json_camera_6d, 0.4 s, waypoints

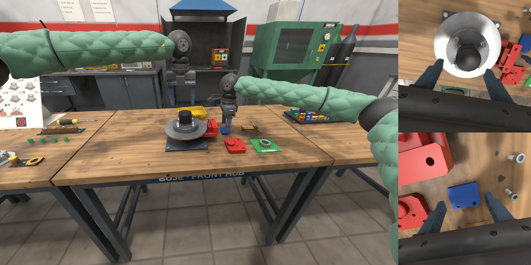R 139 -39 756, 0 85 52, -9 -52 85, 72. L -71 -131 620, 0 85 53, 100 -2 4, 76. Base. Head -6 31. Camera 409, 0 -85 -53
{"right": {"position": [0.139, -0.039, 0.756], "rotation": [-0.996, 0.047, -0.080, -0.092, -0.522, 0.848], "gripper": 0.072}, "left": {"position": [-0.071, -0.131, 0.620], "rotation": [-0.046, -0.526, 0.849, 0.999, -0.024, 0.039], "gripper": 0.076}, "base": [0.000, 0.000, 0.000], "head": [-0.101, 0.545]}

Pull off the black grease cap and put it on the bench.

{"right": {"position": [0.139, -0.038, 0.755], "rotation": [-0.996, 0.047, -0.080, -0.093, -0.522, 0.848], "gripper": 0.072}, "left": {"position": [-0.064, -0.123, 0.625], "rotation": [-0.038, -0.525, 0.850, 0.999, -0.018, 0.033], "gripper": 0.076}, "base": [0.000, 0.000, 0.000], "head": [-0.101, 0.545]}
